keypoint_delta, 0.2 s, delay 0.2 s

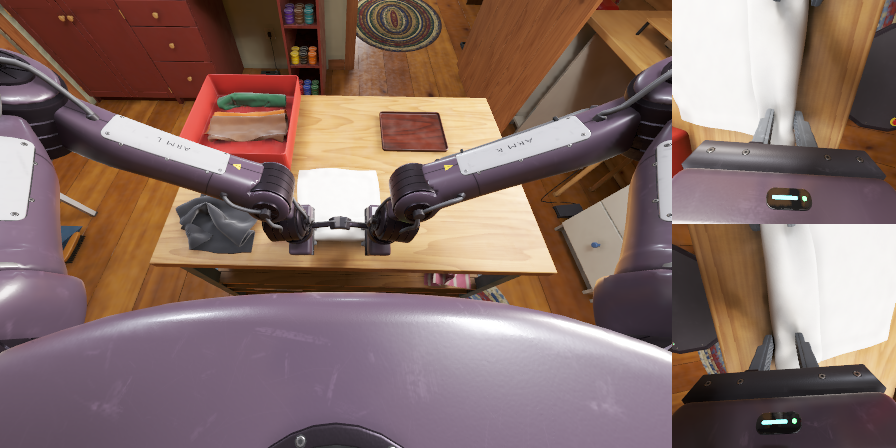R 80 583 270, -14 94 31, 1 -31 95, 32. L -63 584 271, 14 94 31, 0 31 -95, 28. Base. Head 0 63. Camera 604, 0 89 46, 100 0 0

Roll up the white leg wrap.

R500502496500499507500504493 L500503496501497507501502494 B500500500 E500500
